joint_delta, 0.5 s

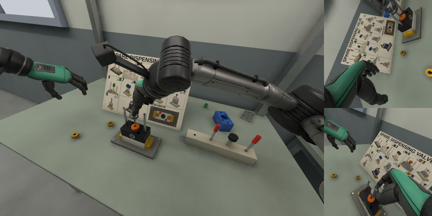R joints 107 45 -73 128 62 -86 93, 492 -28 158, 10 32 -94, 99 -10 7, 0, tips 15 37 124, 16 57 125, 6 45 63, -10 43 56, -22 42 51. L joints 79 37 -31 79 79 -83 -59, 672 208 136, 39 1 -92, -21 97 -8, 70, tips 15 -5 125, 21 -89 126, 4 -89 125, -12 -90 122, -28 -91 109. Torso joints 144. Base. Head -16 22. Camera 206 -25 375, 77 -25 -59, -26 -96 7

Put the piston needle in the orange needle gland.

R491504495506489506503500t501513495i502487495m500500500r500500500l500500500 L500500500500500500500501t500500500i500500500m500500500r500500500l500499500 B500500500
